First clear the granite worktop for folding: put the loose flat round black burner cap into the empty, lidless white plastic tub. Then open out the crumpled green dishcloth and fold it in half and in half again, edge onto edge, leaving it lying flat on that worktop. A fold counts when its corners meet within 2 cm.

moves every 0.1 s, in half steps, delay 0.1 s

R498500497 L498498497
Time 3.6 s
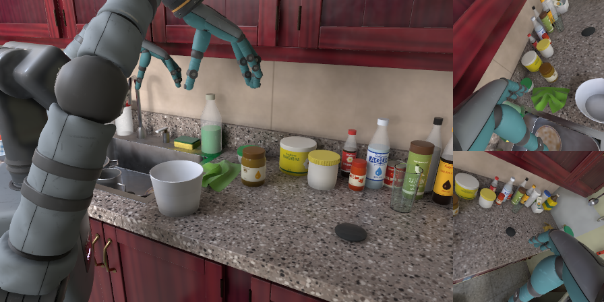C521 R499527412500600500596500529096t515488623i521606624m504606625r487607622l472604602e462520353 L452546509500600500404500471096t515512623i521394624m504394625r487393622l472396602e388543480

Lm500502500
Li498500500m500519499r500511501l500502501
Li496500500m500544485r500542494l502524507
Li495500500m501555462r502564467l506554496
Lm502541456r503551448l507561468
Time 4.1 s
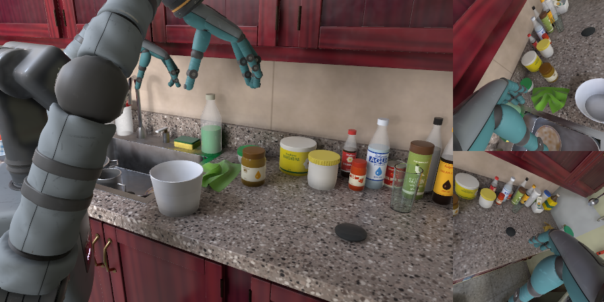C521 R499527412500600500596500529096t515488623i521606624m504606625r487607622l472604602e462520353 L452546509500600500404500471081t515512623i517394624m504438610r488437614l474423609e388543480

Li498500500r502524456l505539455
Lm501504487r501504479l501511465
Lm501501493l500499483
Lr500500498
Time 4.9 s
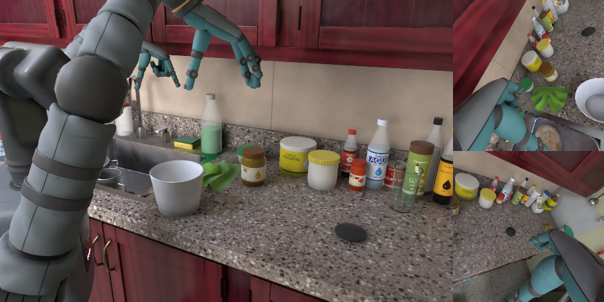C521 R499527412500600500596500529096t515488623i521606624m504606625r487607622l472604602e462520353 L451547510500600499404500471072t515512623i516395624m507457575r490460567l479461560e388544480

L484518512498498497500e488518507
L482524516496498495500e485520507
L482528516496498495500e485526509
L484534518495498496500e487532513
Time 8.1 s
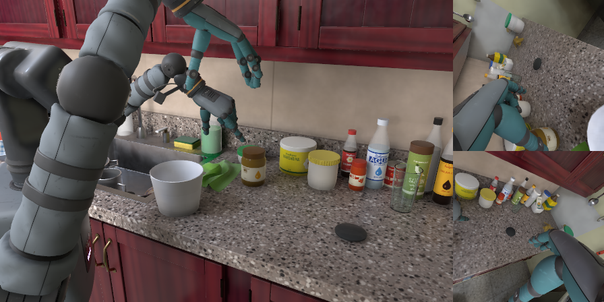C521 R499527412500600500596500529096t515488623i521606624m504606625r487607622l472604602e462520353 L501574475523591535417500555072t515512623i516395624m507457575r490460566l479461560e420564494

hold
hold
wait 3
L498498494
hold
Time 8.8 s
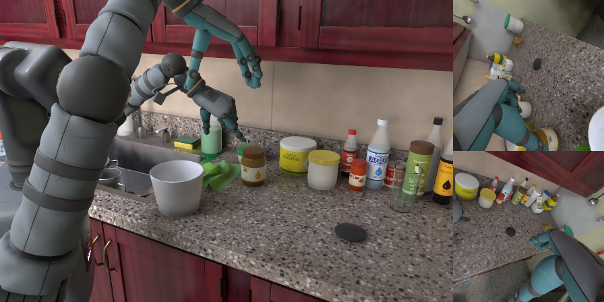C521 R500527412500600500596500529096t515488623i521606624m504606625r487607622l472604602e462520353 L501574475523591535417500555072t515512623i516395624m507457575r490460566l479461560e420564494

hold
hold
L513504490502502499500
L529510482503504498500t500499500i500501500
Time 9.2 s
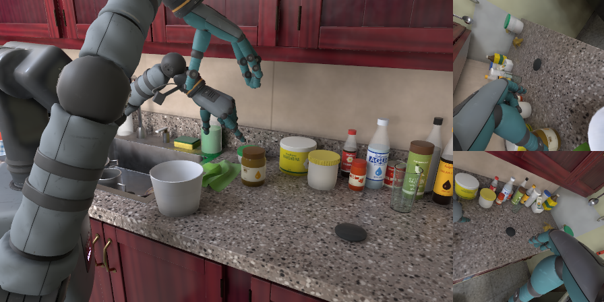C521 R499527412500600500596500529096t515488623i521606624m504606625r487607622l472604602e462520353 L502574474524590535417500556072t515512623i516395624m507457575r490460566l479461560e421564494

L549518472506506495500
L565526462509506493500t500498500i500501500
L574530458508506491500t500500501e551492484
L578530454510508490500t500498501i500502501
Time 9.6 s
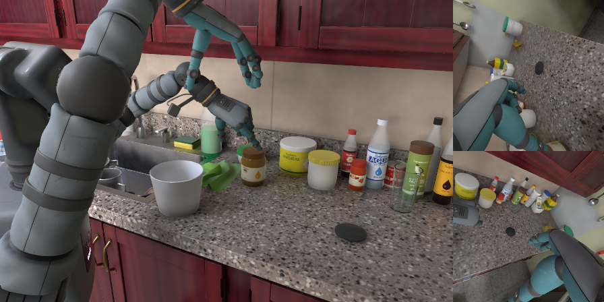C521 R500527412500600500596500529096t515488623i521606624m504606625r487607622l472604602e462520353 L516579467529587539420501559069t515510623i516396624m507457575r490460566l479461560e430563491

L580530453510510490500t500501500i499500500
L581532455510510490500t500498501i500502501
L582530456510508490500t500501500i500499500
L581530455510508490500t500499500i500501500
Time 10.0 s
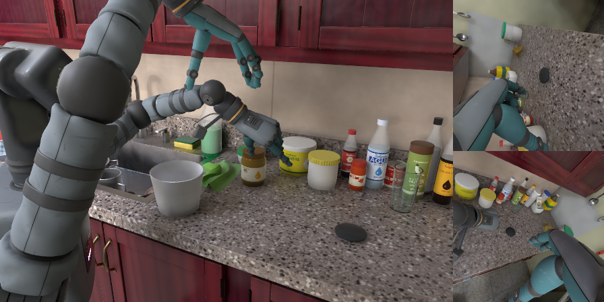C521 R500527412500600500596500529096t515488623i521606624m504606625r487607622l472604602e462520353 L535586458538582543424501565068t515510624i515397625m507457575r490460566l479461560e444563485

L581532455510508490500i499500500
L581532455511508489500i499500500
L581530455511510489500i500498499e561512448
L581532455510510490500e560514441
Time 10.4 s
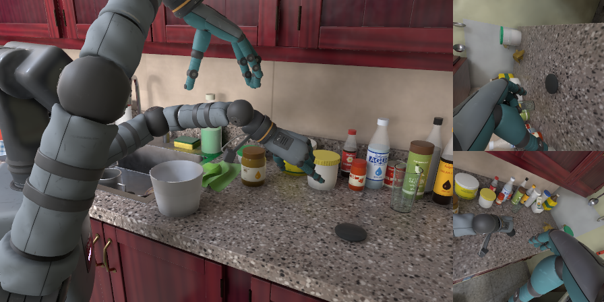C521 R500527412500600500596500529096t515488623i521606624m504606625r487607622l472604602e462520353 L554593448546575547428501570067t515509624i515398625m507457575r490460566l479461560e458566475

L579536459510508490500
L575542462510506490500
L565550470507506492500
L556558477505506494500
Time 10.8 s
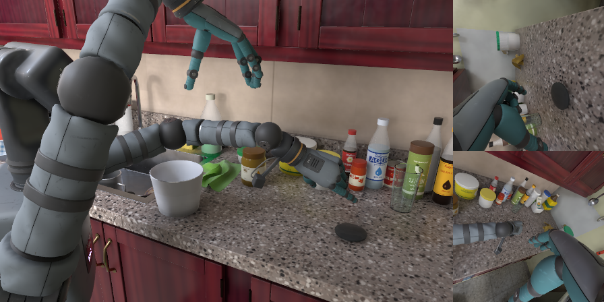C521 R500527412500600500596500529096t515488623i521606624m504606625r487607622l472604602e462520353 L571603441553570549432500573067t515509624i515397624m507457575r490460566l479461560e469571461

L543564484505504496500
L533566490505502496500
L522556496
L512540499
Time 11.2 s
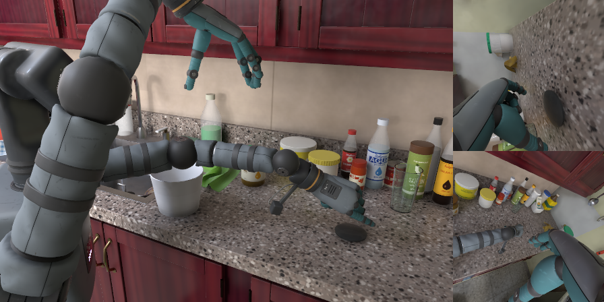C521 R500527412500600500596500529096t515488623i521606624m504606625r487607622l472604602e462520353 L579616438555567550433499575067t515509624i515397624m507457575r490460566l479461560e474580452

L502520499
hold
hold
hold
hold
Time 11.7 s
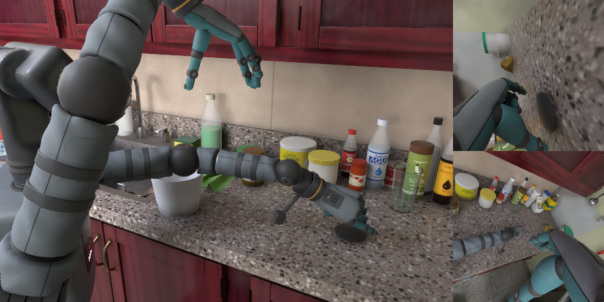C521 R500527412500600500596500529096t515488623i521606624m504606625r487607622l472604602e462520353 L580619438555567550434500575067t515509624i515397624m507457575r490460566l479461560e475582450

L494498499
L493498501
hold
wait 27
R496496498
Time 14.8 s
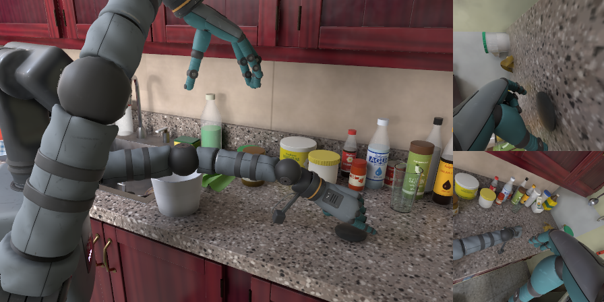C521 R500527412500600500596500529096t515488623i521606624m504606625r487607622l472604602e462520353 L580619439555567550433500575067t515509624i515397624m507457575r490460566l479461560e474582451

R496490498e501490502 L496500498e501494494
R497482500e502480499 Le502488493
R499474498e504472499 Le502488493
R498468497e506470501 Le502488493
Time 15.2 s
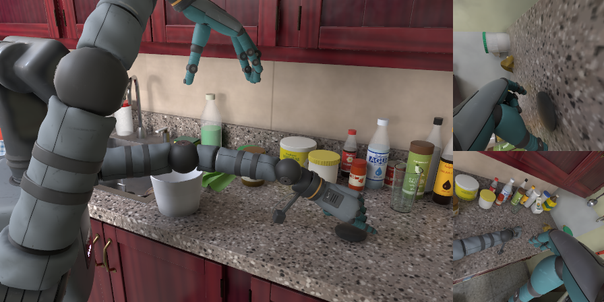C521 R499522412500600500596500529096t515488623i521606624m504606625r487607622l472604602e462516353 L580619438556567550434500575067t515509624i515397624m507457575r490460566l479461560e475579450

R498466497e505468504 Le501486492
R499466498e505468504 Le503486490
R499468498e505468504 Le501488489
R497472500e504472502 Le503490490
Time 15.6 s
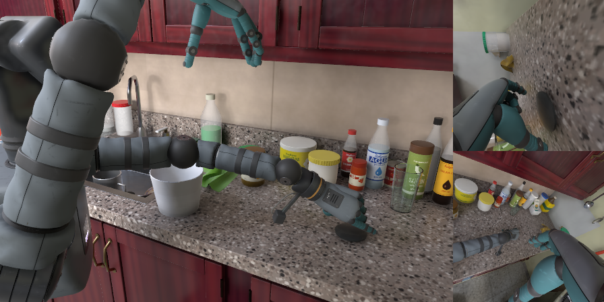C521 R500516412500600500596500529096t515488623i521606624m504606625r487607622l472604602e462508353 L580619438555567550433500575067t515509624i515397624m507457575r490460566l479461560e475575449

R496478498e504480502 L494498499e501492492
R496484498e502488503 Le502496493
hold
hold
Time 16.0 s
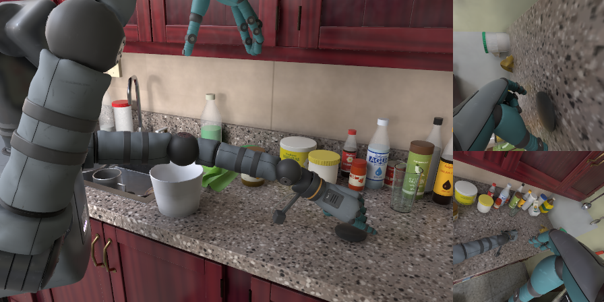C521 R499512412500600500596500529096t515488623i521606624m504606625r487607622l472604602e462504353 L580619439555567550434500575067t515509624i515397624m507457575r490460566l479461560e475574448

hold
L493496498
hold
hold
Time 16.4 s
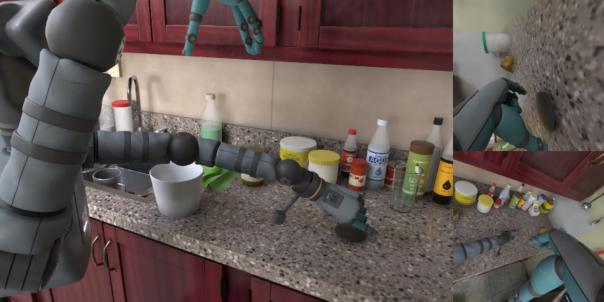C521 R499512412500600500596500529096t515488623i521606624m504606625r487607622l472604602e462505353 L580619439555567550434500575067t515509624i515397624m507457575r490460566l479461560e475574449

hold
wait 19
L490510497t500497501i500502501
L489522496500500497500t500496501i500504501
L490526497t500492502i500509502m500500499r500500499l500500499
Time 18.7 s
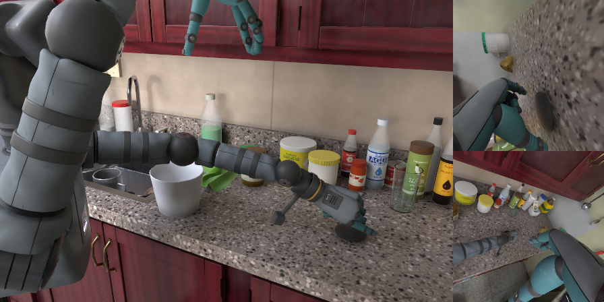C521 R499512412500600500596500529096t515488623i521606624m504606625r487607622l472604602e462504353 L580621438556566550434500575064t515507624i515399625m507457575r490460566l479461560e474575449

L493522498t500498500i500503500
L493512498t500496501i500504501
R498500497 Lt500501499i500497499
Ll500500501
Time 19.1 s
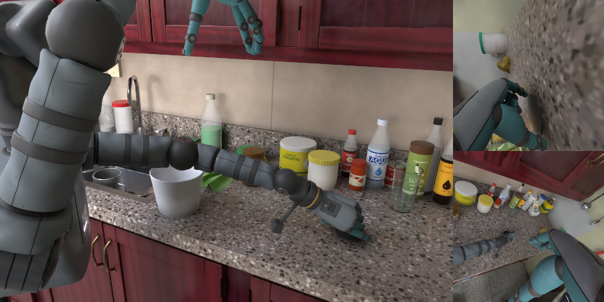C521 R500512412500600500596500529096t515488623i521606624m504606625r487607622l472604602e462504353 L579625438556566550434500575057t515503625i515404626m507457574r490460566l479461559e474577449

Lt500500499i500500499
Lt499494500i500507500
Lt499495500i500504500
Lt500494501i500505501l500500499
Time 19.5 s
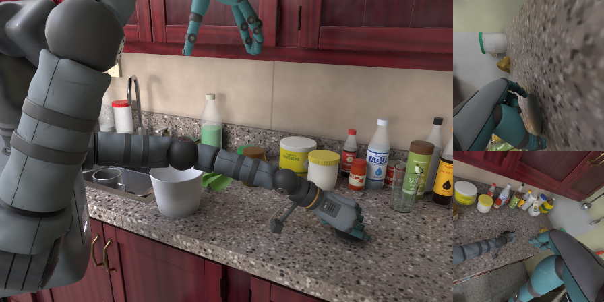C521 R500512412500600500596500529096t515488623i521606624m504606625r487607622l472604602e462504353 L579625438556566550434500575052t515499624i515407625m507457574r490460566l479461560e474577449

Lt500489501i500510501m500500497r500499498l500500497
Lt501484500i501516500r500500497l501500497
Li501515500m500500497r500500497
Lm500500497r500500497l501499497
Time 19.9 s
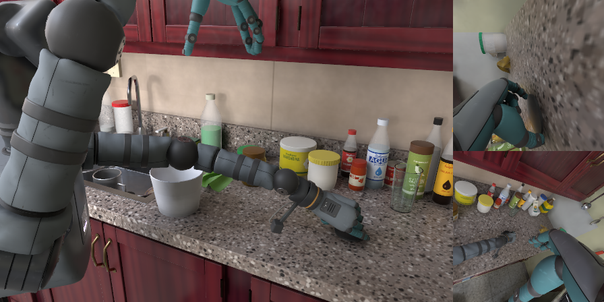C521 R500512412500600500596500529096t515488623i521606624m504606625r487607622l472604602e462504353 L579625438556566550434500575048t515496625i515410626m507457571r490460563l479461557e474577449

Lm500500497r500500497
Lm500500497r500500497
Lt500487500m500500497r500500497l500500498
hold
L486498501498498504500m500500497r500499497l500500498
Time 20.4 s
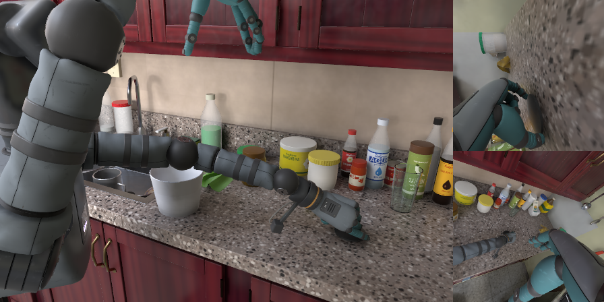C521 R500512412500600500596500529096t515488623i521606624m504606625r487607622l472604602e462504353 L579625438556566550434500575048t515496625i515410626m507456566r490460559l479460553e474577449

L475498504493496508500
L469496509492494509500
L465496510489492511500m500499498r499499499l500499499
L460496511485490514500
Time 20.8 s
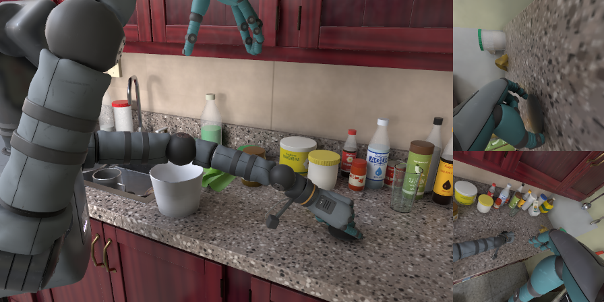C521 R500512412500600500596500529096t515488623i521606624m504606625r487607622l472604602e462504353 L573625440548574547430501571048t515496625i515410626m507456564r490459557l478459552e472575455

L459496512485490517500
L458496515484490518500r500498499l500499499
L458496515479490519500
L457496516478490520500
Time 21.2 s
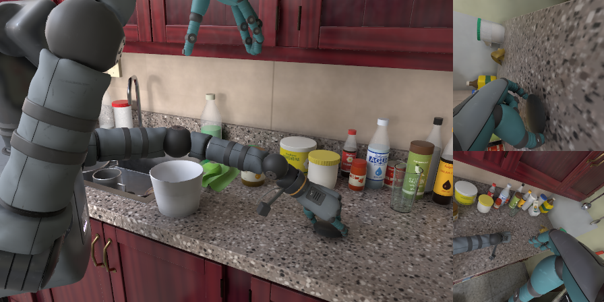C521 R499512412500600500596500529096t515488623i521606624m504606625r487607622l472604602e462504353 L565624443535585540425500566048t515496625i515410626m507455563r490457556l478458551e469573463

L457496516476490521500
L457498516476490521500
L458498515475490520500
L458498515475490520500e489498519
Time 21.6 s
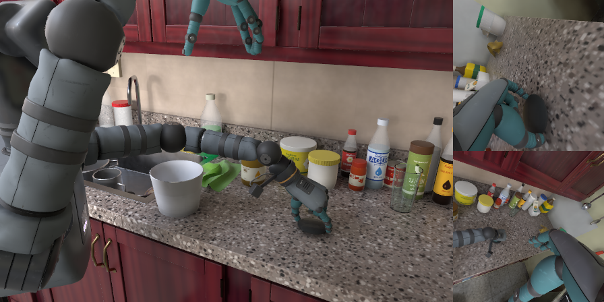C521 R499512412500600500596500529096t515488623i521606624m504606625r487607622l472604602e462505353 L555624446519595525420501560048t515496625i515410626m507455563r490457556l478458551e464573469

L460500513475490520500
L465498514478492517500
L467498513478492514500
L470500511480492513500
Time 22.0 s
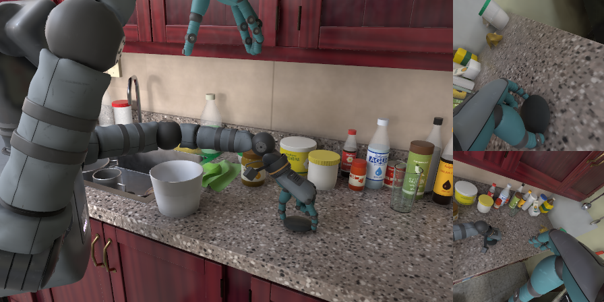C521 R499512412500600500596500529096t515488623i521606624m504606625r487607622l472604602e462505353 L547624449506600508416501555048t515496625i515410626m507455563r490457556l478458551e461573474

L476498508484494512500
L482488506491496507500
L484476502
L486464498
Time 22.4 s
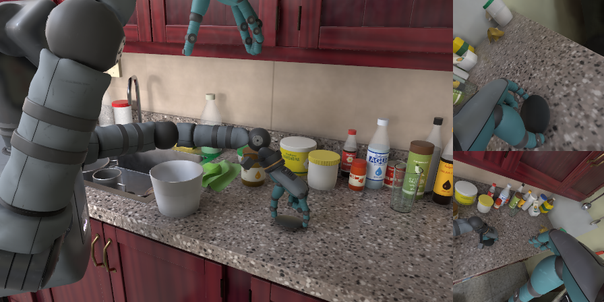C521 R500512412500600500596500529096t515488623i521606624m504606625r487607622l472604602e462505353 L543622451500600499414500552048t515496625i515410626m507455563r490457556l478458551e458573476

L487460500
L490474500
hold
hold
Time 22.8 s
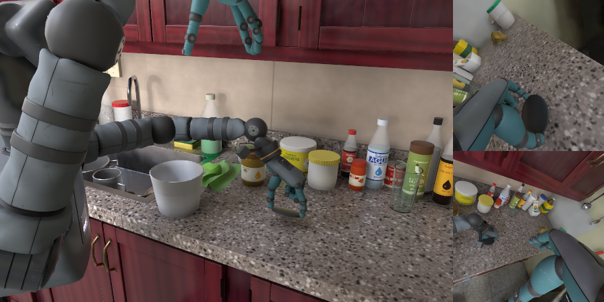C521 R499512412500600500596500529096t515488623i521606624m504606625r487607622l472604602e462504353 L541617451500600500414500552048t515496625i515410626m507455563r490457556l478458551e457571478

hold
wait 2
L499498496
hold
L499498496
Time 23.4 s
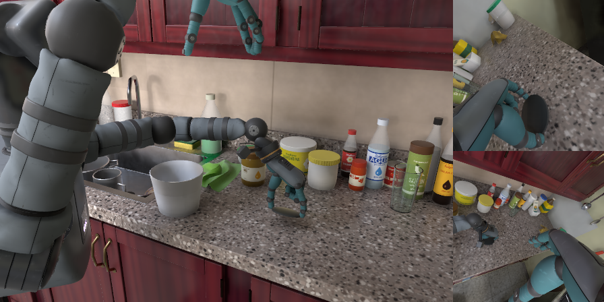C521 R499512412500600500596500529096t515488623i521606624m504606625r487607622l472604602e462504353 L542617451500600500414500552048t515496625i515410626m507455563r490457556l478458551e457571478

hold
hold
hold
L492482499
L486462501
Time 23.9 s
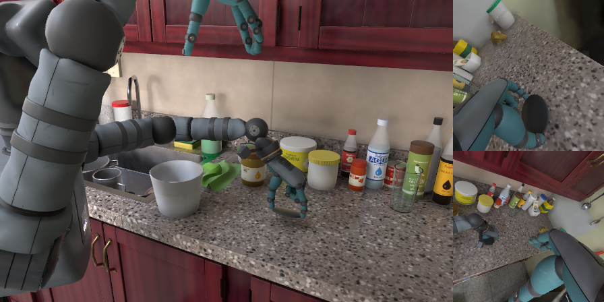C521 R500512412500600500596500529096t515488623i521606624m504606625r487607622l472604602e462504353 L541616451500600500414500552048t515496625i515410626m507455563r490457556l478458551e457570478

L477438503e490470513
L471420505e481460515
L459414509500502500500
L446416512
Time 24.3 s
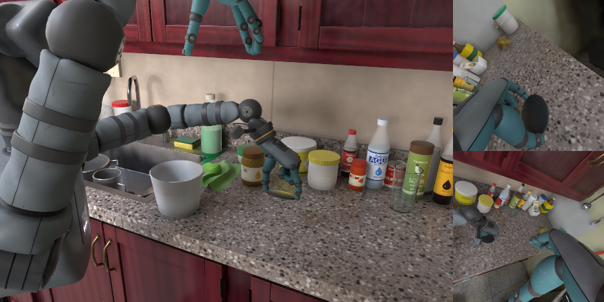C521 R499512412500600500596500529096t515488623i521606624m504606625r487607622l472604602e462505353 L534598453500600500415500552048t515496625i515410626m507455563r490457556l478458551e452563482

L431430518500502500500
L416448522500504500500
L406470525501504502500
L401486526501506502500
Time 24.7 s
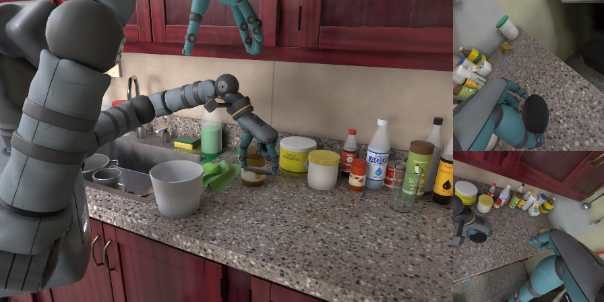C521 R499512412500600500596500529096t515488623i521606624m504606625r487607622l472604602e462505353 L518588458501600500416500554048t515496625i515410626m507455563r490457556l478458551e438560490

L400496527498506501500
L400500527498506501500e410504524
L400500527501506502500
L400500525501506502500
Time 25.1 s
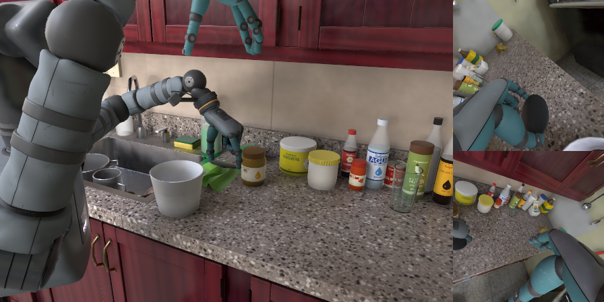C521 R499512412500600500596500529096t515488623i521606624m504606625r487607622l472604602e462505353 L495588465501600500418500558048t515496625i515410626m507455563r490457556l478458551e417561496

L401500526498506501500
L400502527498506501500
L406504525500506503500
L418510521
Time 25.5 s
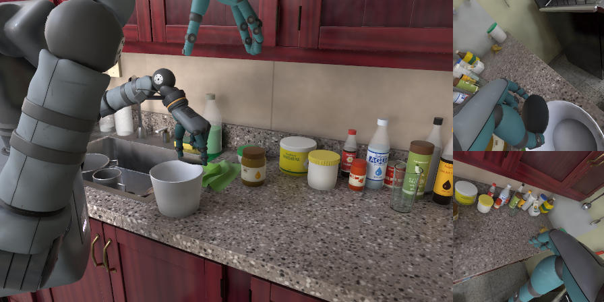C521 R499512412500600500596500529096t515488623i521606624m504606625r487607622l472604602e462505353 L474588471500600500421500561048t515496625i515410626m507455563r490457556l478458551e396564495

L447520513500504500500
L474528505
L490520500
hold
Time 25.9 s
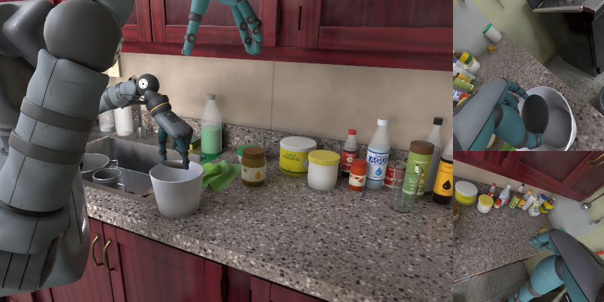C521 R500512412500600500596500529096t515488623i521606624m504606625r487607622l472604602e462505353 L466593473501600500422501562048t515496625i515410626m507455563r490457556l478458551e387565493

L500500497
hold
hold
hold
L498516497
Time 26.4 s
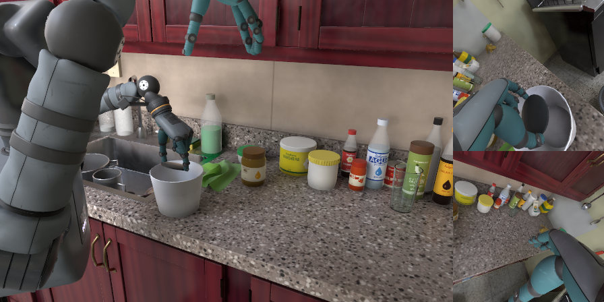C521 R499512412500600500596500529096t515488623i521606624m504606625r487607622l472604602e462505353 L467593473500600500422501562048t515496625i515410626m507455563r490457556l478458551e387565493

L498536497
L499550498
L499560498
L498568497
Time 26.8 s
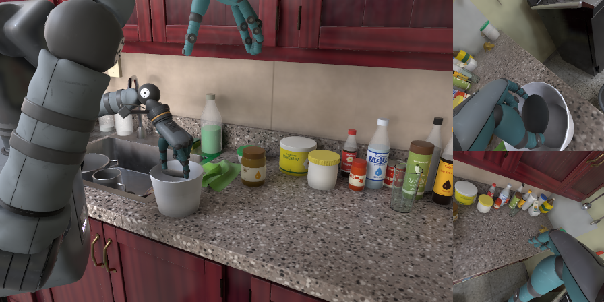C521 R499512412500600500596500529096t515488623i521606624m504606625r487607622l472604602e462505353 L467602473500600500422500562048t515496625i515410626m507455563r490457556l478458551e385565492

L498570497
L498566497
L500558497
L500544497
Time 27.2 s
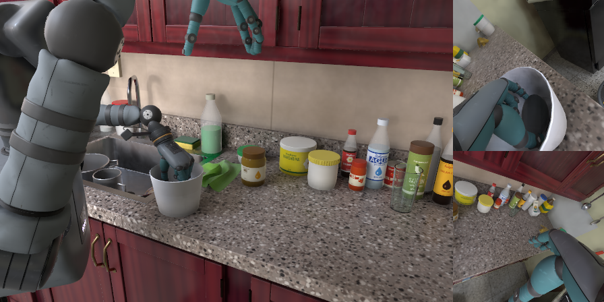C521 R499512412500600500596500529096t515488623i521606624m504606625r487607622l472604602e462505353 L466618473500600500422500562048t515496625i515410626m507455563r490457556l478458551e384565491

L498532497t501490500i500510500
L498516497t500497500i500503500
Lt500501500i500499500
Lt500501500i500499500
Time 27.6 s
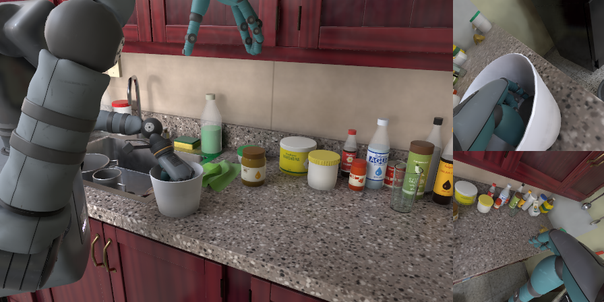C521 R499512412500600500596500529096t515488623i521606624m504606625r487607622l472604602e462505353 L467623473500600500422501562050t515497624i515409625m507455563r490457556l478458551e385565492

Lt500502500i500498500
Lt500502500i500498500
Lt500502500i500498500
Lt500502500
hold
Lt500502500
hold
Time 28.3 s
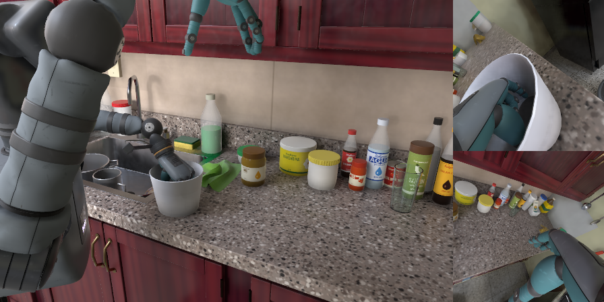C521 R499512412500600500596500529096t515488623i521606624m504606625r487607622l472604602e462505353 L467623473500600500422501562054t515500625i515406625m507455563r490457556l478458551e385565492

hold
L499486498t500504500i500498500
L499470498i500497500m500500501
L498460497t500505500i500496500m500501505r500501502l500501501
L498452497t500504499i500496500m500500506r500502506l501502505
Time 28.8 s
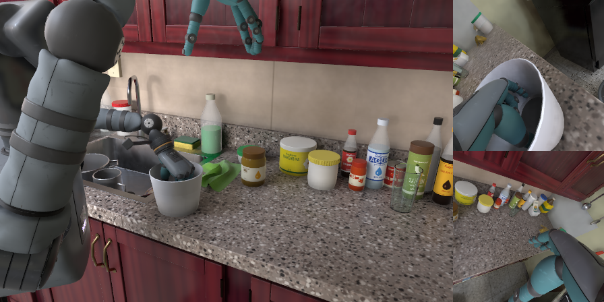C521 R499512412500600500596500529096t515488623i521606624m504606625r487607622l472604602e462505353 L467618473500600500422501562059t515504625i515404625m507456564r490457556l478458551e384565491

L499436498t500501500i500498500m500500506r500502504l500502504
L500422497i500501500m500500507r500502508l501502507
L499416496t500494501i500508501m500501504r500501505l501501504
L498418497t500499500i500501500m500500504r500500505l501500504
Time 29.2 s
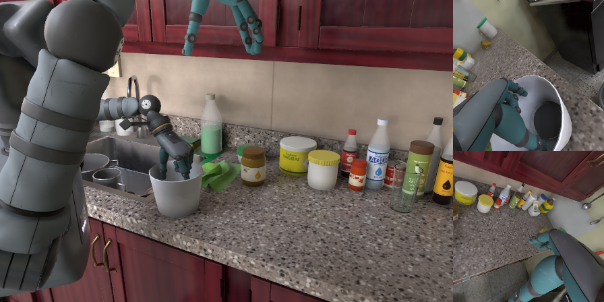C521 R499512412500600500596500529096t515488623i521606624m504606625r487607622l472604602e462505353 L466600473501600500422501562056t515502625i515406626m507457573r490460565l479461558e385565492

L499432498t500496501i500504501m500500501r500500501l500500501
L500450497t500502499i500496499r500500501l500500501
L498474497
L498492497
